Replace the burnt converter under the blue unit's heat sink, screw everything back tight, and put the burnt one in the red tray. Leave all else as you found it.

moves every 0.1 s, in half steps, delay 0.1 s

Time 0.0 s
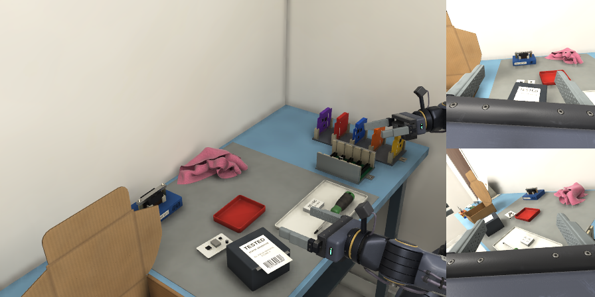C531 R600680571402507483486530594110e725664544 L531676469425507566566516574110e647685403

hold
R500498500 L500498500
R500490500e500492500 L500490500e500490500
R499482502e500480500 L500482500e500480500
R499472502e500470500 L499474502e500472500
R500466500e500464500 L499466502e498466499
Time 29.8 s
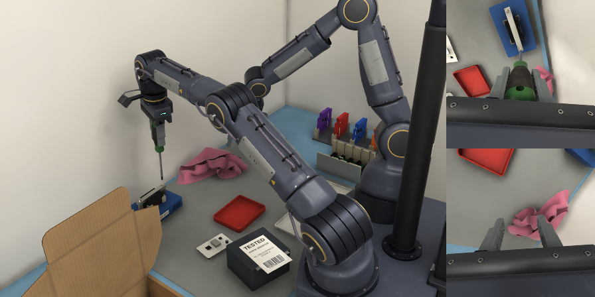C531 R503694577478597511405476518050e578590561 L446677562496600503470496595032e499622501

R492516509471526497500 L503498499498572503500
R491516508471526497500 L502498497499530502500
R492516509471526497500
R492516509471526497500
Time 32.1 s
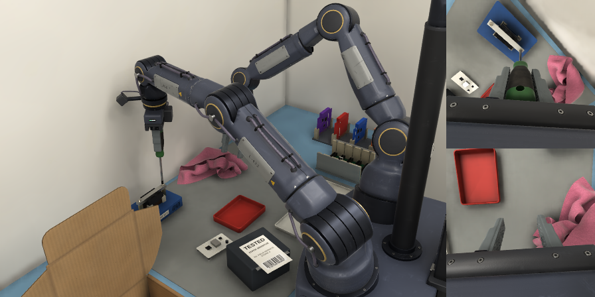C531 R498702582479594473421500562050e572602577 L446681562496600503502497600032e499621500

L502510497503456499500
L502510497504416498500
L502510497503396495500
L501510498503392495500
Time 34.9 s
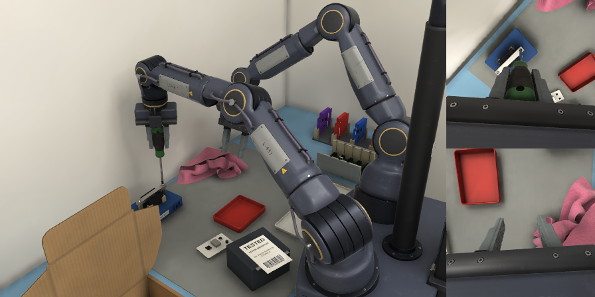C531 R498702582479594473421500562050e571602577 L447681563496600503600504505032e508624508

L500506496500502500500
L499498497500516500500
L501490498497536501500
L502490497496568502500
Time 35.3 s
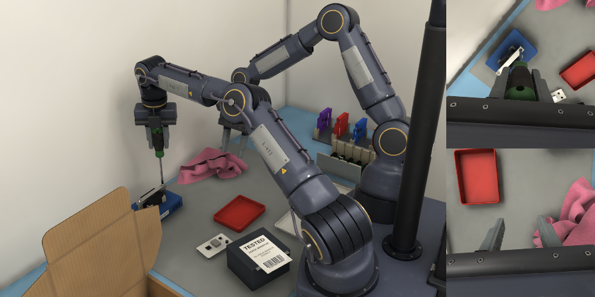C531 R498703582479594473421500562050e571602577 L446681563497600503600503492032e507625508

L504494498497596505500
L504496498498610503500
L502496497496612502500
L500498496495612504500
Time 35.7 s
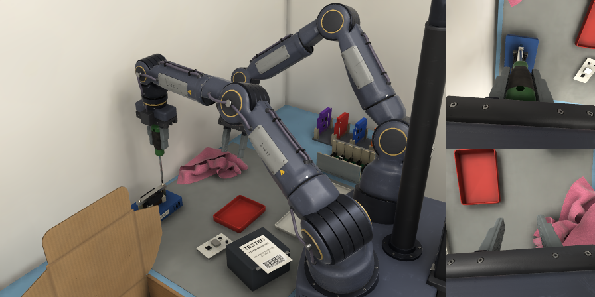C531 R498702582479594473421500562050e572602577 L447680562496600503566505425032e506623507

L502498497495612504500
L504498498495616504500
L502498497496614502500
L503498495496612502500e495502497
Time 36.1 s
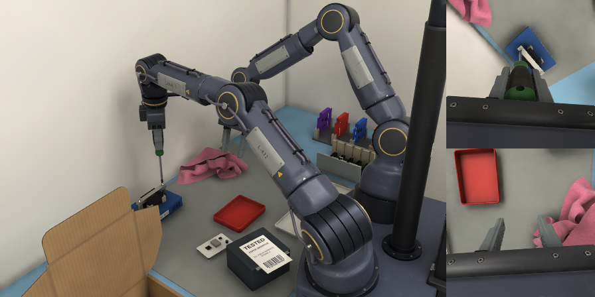C531 R498702582479594473421500562050e571602577 L447680563496600503490503401032e505622505

L501498494495614504500
L502498497495614504500
L501498498496614502500
L502498497496614502500
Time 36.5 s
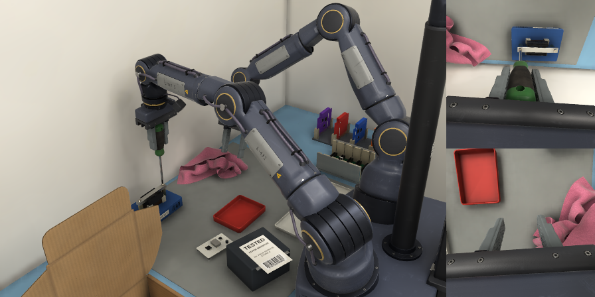C531 R498702582479594473421500562050e571602577 L447680562496600503419499441032e503622504

L500498496497612505500
L500498496497610505500
L502498497495614504500
L502498497495614504500
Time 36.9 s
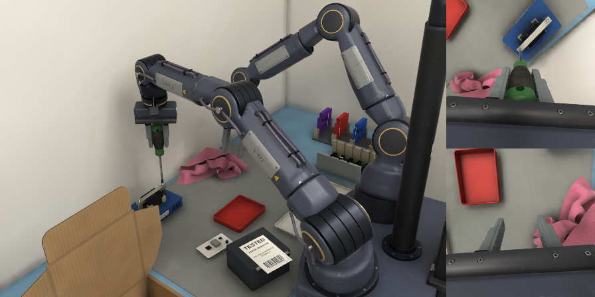C531 R498702582479594473421500562050e572602577 L447680562496600503402496520032e502621502

L501498498496612502500
L501498498496614502500e493510500
L501498498495614504500
L504498498497614505500
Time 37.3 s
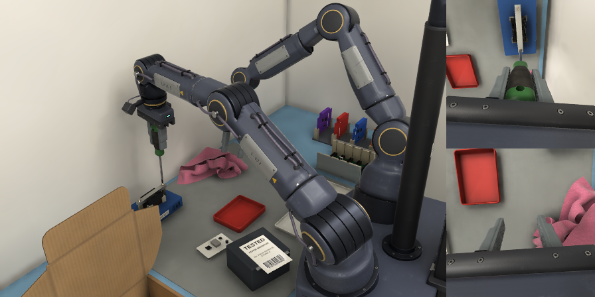C531 R498702582479594473421500562050e571602577 L446680562496600503449496586032e501621501

L502500497498608503500
L500506496499574502500
L501510498499528502500
L501508498500468500500
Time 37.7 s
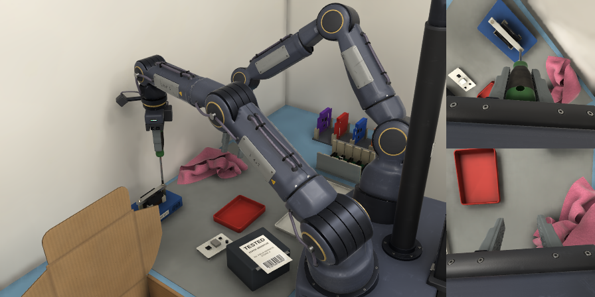C531 R498702582479594473421500562050e571602577 L446681562496600503499497600032e499621500

L502504497502418497500
L502504497505394496500
L502504497504390498500
L504504498504390498500
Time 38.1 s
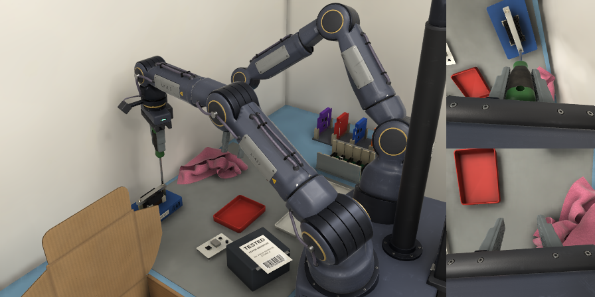C531 R498702582479594473421500562050e571602577 L446681562496600504438495578032e501621501

L502504497505388496500
L502504497505392496500
L501504498505388496500e510510515
L503504499503388495500
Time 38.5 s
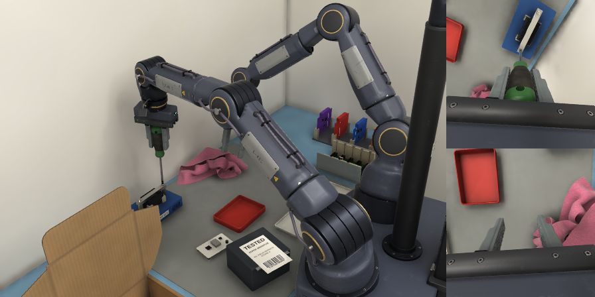C531 R498703582479594473421500562050e571602577 L446681562496600504401496509032e503621502

L503504499502390497500
L504504498504388498500
L502504497505390496500
L501504498505390496500
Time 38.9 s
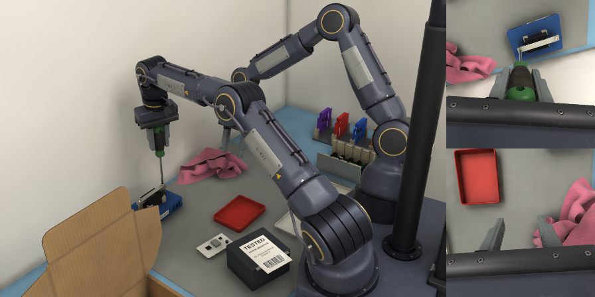C531 R498702582479594473421500562050e571602577 L447681562496600503424499435032e504621504

L501504498505390496500
L503504499504390498500
L501504498504390498500
L501504498505388496500
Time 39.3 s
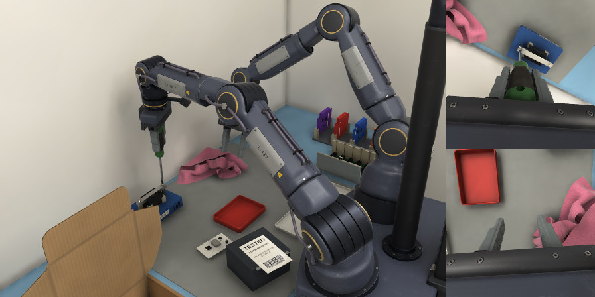C531 R498702582479594473421500562050e571602577 L447681562496600503493503400032e505622506

L501504498505392496500
L501504498504388498500
L501504498504390498500e508510514
L502504497505388496500
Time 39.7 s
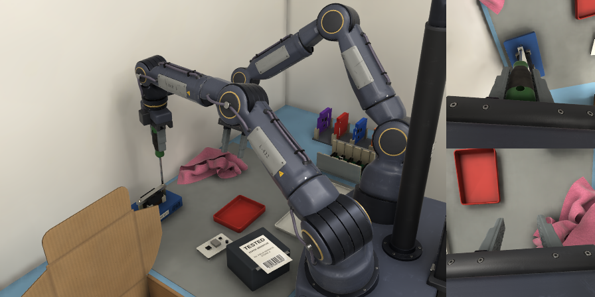C531 R498702582479594473421500562050e571602577 L447681562496600503566505425032e506623507

L501504498504390498500
L501504498504388498500
L500504496504396498500
L500504496504432498500
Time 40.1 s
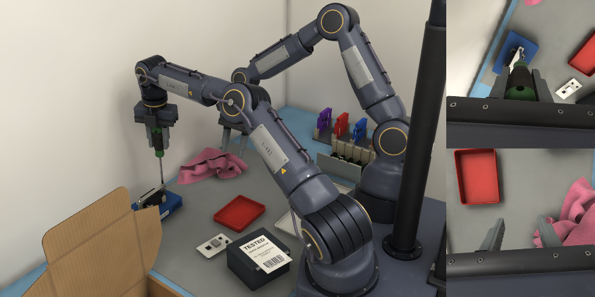C531 R498702582479594473421500562050e571602577 L447681562496600503600504492032e507624508

L502504497501472498500
L501504498
hold
L502504497500498500500
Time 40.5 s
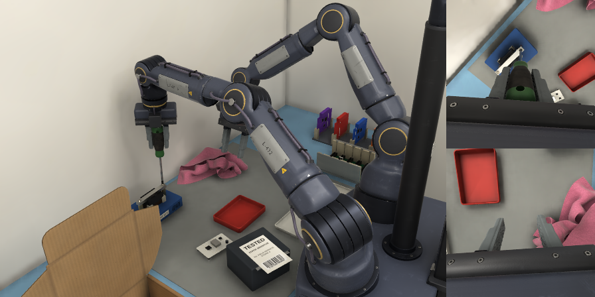C531 R498702582479594473421500562050e571602577 L446681563497600503600503504032e507624508

hold
hold
L501496498500514500500
L501490498499534502500
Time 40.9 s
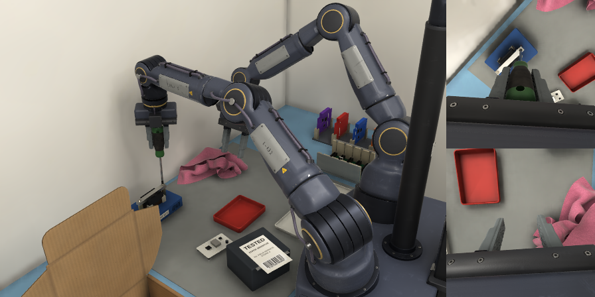C531 R498702582479594473421500562050e571602577 L447681563496600503600504500032e507624508

L502490497498568503500
L502494497496596502500
L502498497496608502500
L502498497496612502500e497506498
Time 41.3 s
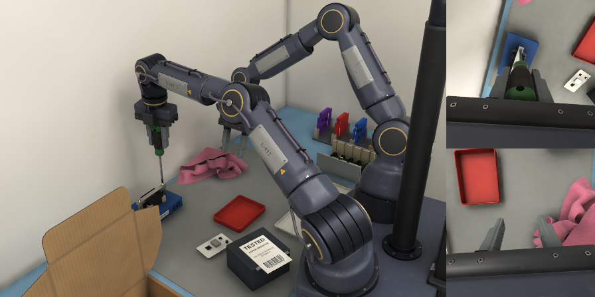C531 R498702582479594473421500562050e571602577 L446680563496600503581505442032e506623507

L502496497497614505500
L504498498495614504500
L502498497495616504500
L502498497495614504500
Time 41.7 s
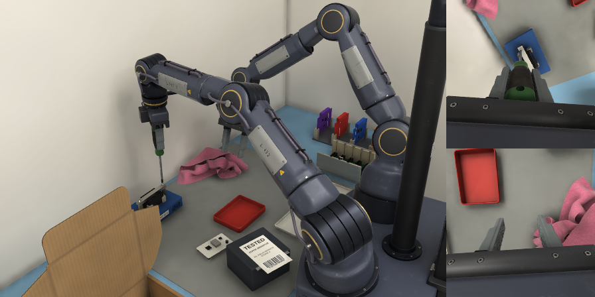C531 R498702582479594473421500562050e571602577 L447680563496600503511503401032e506623506

L503498495496614502500
L503498495496612502500
L500498496495614504500
L502498497495614504500
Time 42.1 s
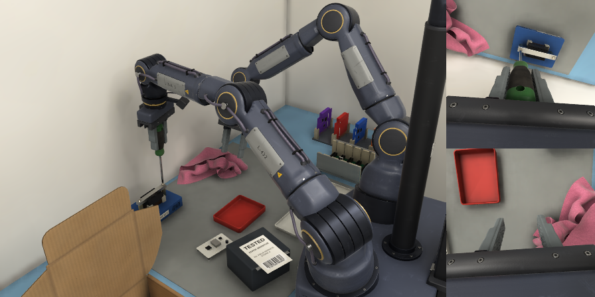C531 R498702582479594473421500562050e571602577 L447680562496600503434500425032e504621504

L502498497495614504500
L502498497496616502500
L501498498496614502500
L499498497498612503500
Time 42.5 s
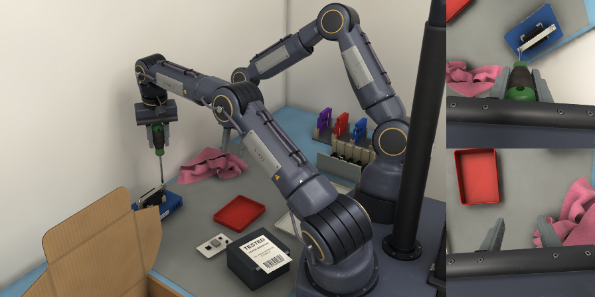C531 R498702582479594473421500562050e571602577 L447680562497600503400497498032e502621503

L502498497497616505500e497500498
L502498497495616504500
L503498499495614504500
L501498498495614504500
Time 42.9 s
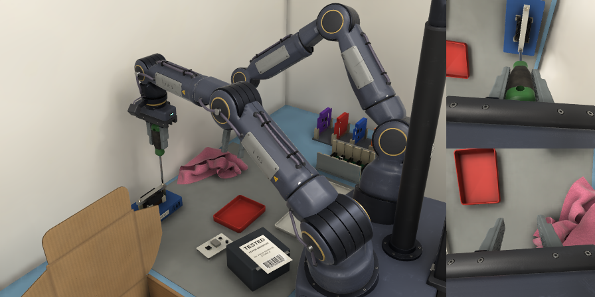C531 R498702582479594473421500562050e572602577 L446680562496600503433495574032e501622502

L500498496496612502500
L500500496496608502500
L502506497498572503500
L504510498
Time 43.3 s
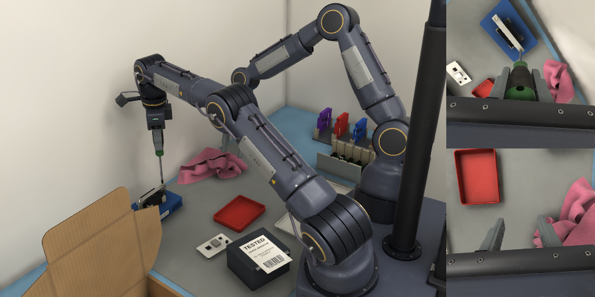C531 R498702582479594473421500562050e572602577 L446680562496600503497497600032e500622501

L504508498503468499500
L502504497504418498500
L502504497503396495500
L502504497503390495500
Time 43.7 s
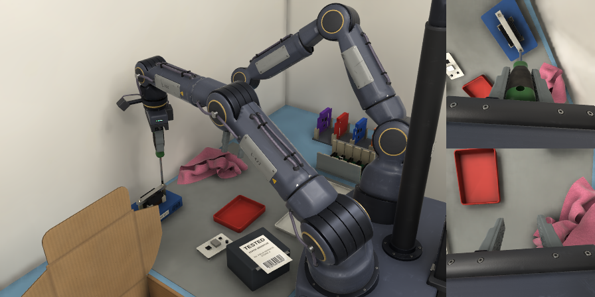C531 R498702582479594473421500562050e571602577 L446681562496600504455495589032e500621501

L502504497505388496500e511504513
L504504498504390498500
L503504499502390497500
L501504498503390495500
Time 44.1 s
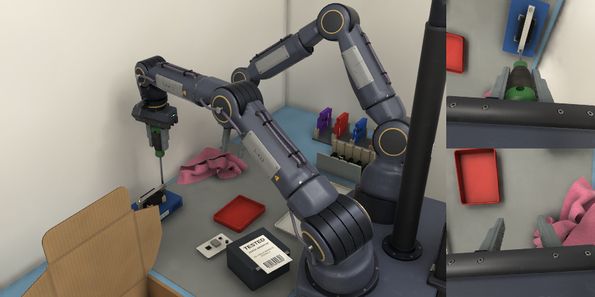C531 R498702582479594473421500562050e571602577 L447681562496600503405495530032e503621503

L502504497505390496500
L502504497504390498500
L503504499504388498500
L501504498505390496500
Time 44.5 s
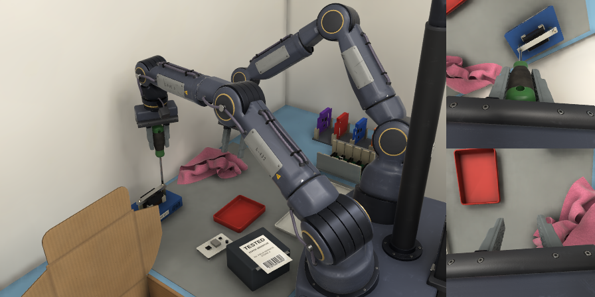C531 R498702582479594473421500562050e571602577 L447681562496600503412498452032e504621504

L501504498505390496500
L501504498505392496500
L501504498504388498500
L501504498504388498500
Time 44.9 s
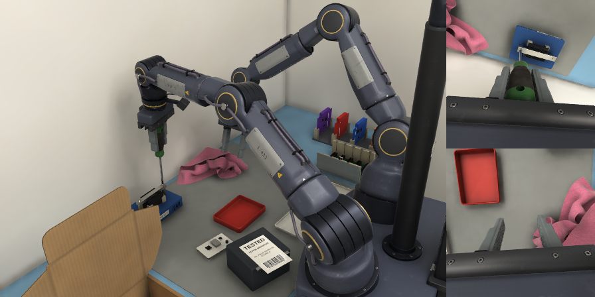C531 R498702582479594473421500562050e571602577 L447681562496600503472502404032e505622505

L501504498504390498500e508510514
L501504498505388496500
L501504498504390498500
L501504498504390498500
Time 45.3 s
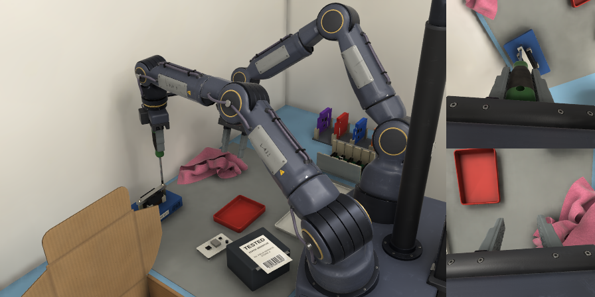C531 R498702582479594473421500562050e571602577 L447681562496600503550505414032e507623507

L501504498504390498500
L499504497505390496500
L500504496505390496500
L502504497504396498500
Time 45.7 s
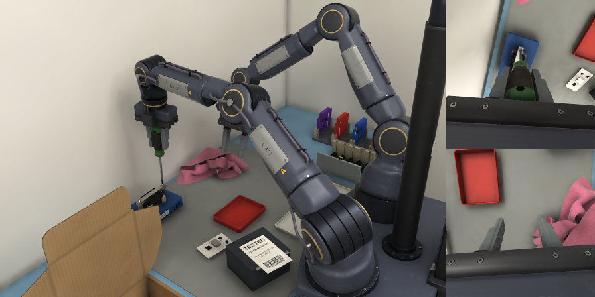C531 R498702582479594473421500562050e571602577 L446681562497600503597504475032e507624508

L501504498501432498500
L501504498500474500500
hold
hold
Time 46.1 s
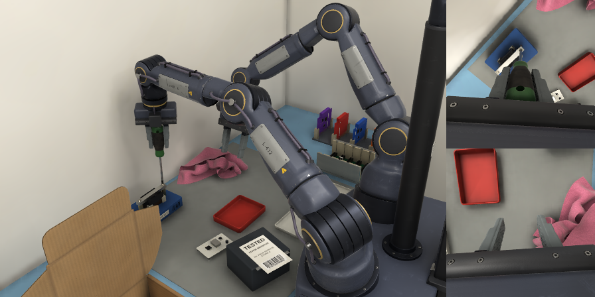C531 R498702582479594473421500562050e571602577 L447681563496600503600504504032e508624508

L500496496500514500500
L500490496499536502500
L502490497498568503500e495504501
L503494499496596502500e497510498
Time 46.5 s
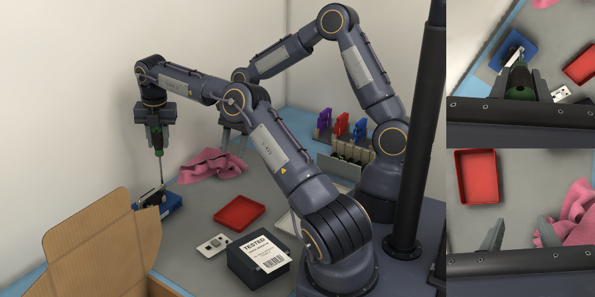C531 R498702582479594473421500562050e571602577 L446680562496600503597505477032e508624508

L504498498495610504500
L502498497495614504500
L502498497496612502500
L502498497496614502500
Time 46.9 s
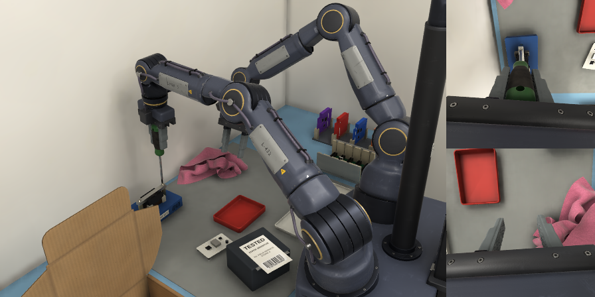C531 R498702582479594473421500562050e571602577 L447680563496600503550505413032e507623507

L502498497496612502500
L502496497495612504500
L502498497495614504500
L502498497495612504500
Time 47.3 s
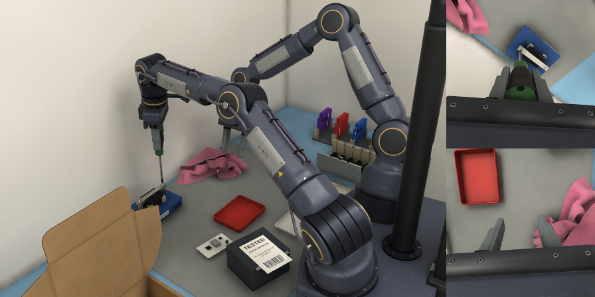C531 R498702582479594473421500562050e571602577 L447679563496600503469502405032e505622505

L503500495496612502500
L503498495496612502500e495502497
L502498497497614505500
L501496498497614505500
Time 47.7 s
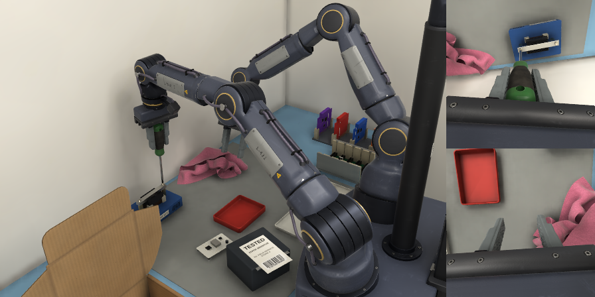C531 R498702582479594473421500562050e571602577 L447680562496600503409498459032e504621504

L501496498495614504500
L500498496495614504500
L500500496495614504500
L500498496496612502500
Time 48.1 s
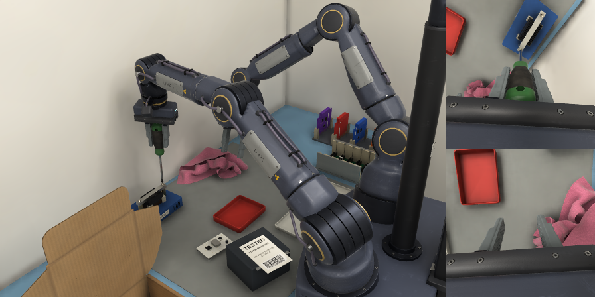C531 R498702582479594473421500562050e571602577 L447680562496600503409495540032e502621502

L501498498496612502500
L501498498495614504500
L502500497495616504500
L502500497498606503500e497502501
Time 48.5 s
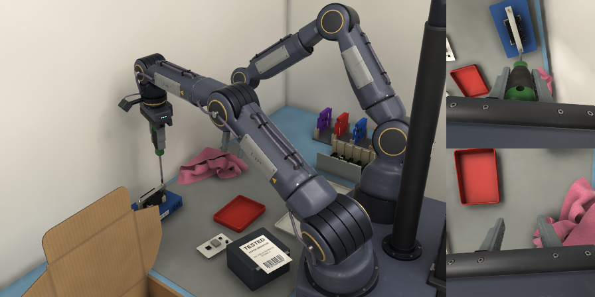C531 R498702582479594473421500562050e571602577 L446680562496600503469496595032e500622501

L502504497499570502500
L504510498
L502508497500468500500
L502504497504420498500
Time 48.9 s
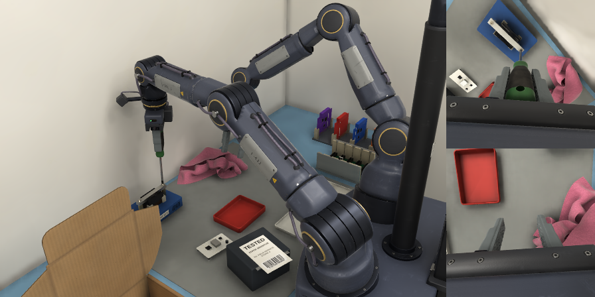C531 R498702582479594473421500562050e571602577 L447681562496600503490496599032e501621501

L502504497504396498500
L502504497504390498500
L502504497503390495500
L502504497505388496500
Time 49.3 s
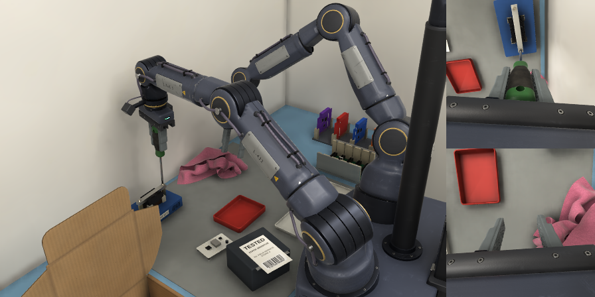C531 R498702582479594473421500562050e571602577 L447681562496600504423495564032e502621502

L502504497504390498500
L502504497502390497500
L501504498503392495500
L501504498505388496500
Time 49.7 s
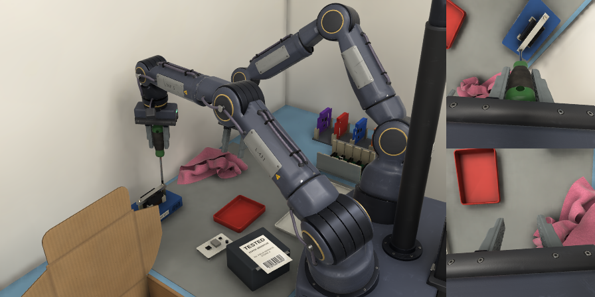C531 R498702582479594473421500562050e571602577 L447681562496600503400497491032e503621503

L502504497505388496500
L502504497505390496500
L501504498505390496500e508512514
L503504499502390497500
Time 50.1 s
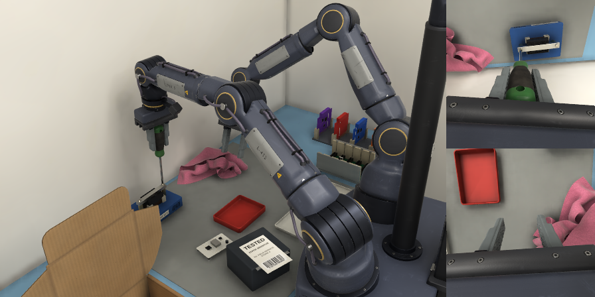C531 R498702582479594473421500562050e571602577 L447681562496600504438501422032e505622505

L503504499502390497500
L502504497504390498500
L502504497505388496500
L501504498505390496500
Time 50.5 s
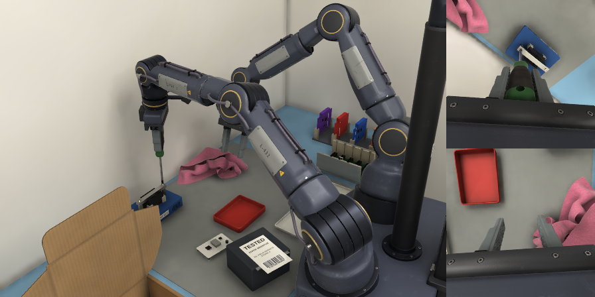C531 R498702582479594473421500562050e571602577 L447681562496600503512504401032e506623507

L501504498505390496500
L501504498505390496500
L501504498504390498500
L501504498504390498500
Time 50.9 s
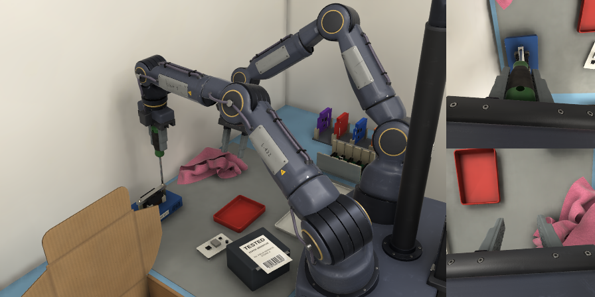C531 R498702582479594473421500562050e571602577 L447681562496600503580505440032e507624508

L501504498505392496500
L500504496505396496500e505512512
L502504497504434498500
L501504498500472500500
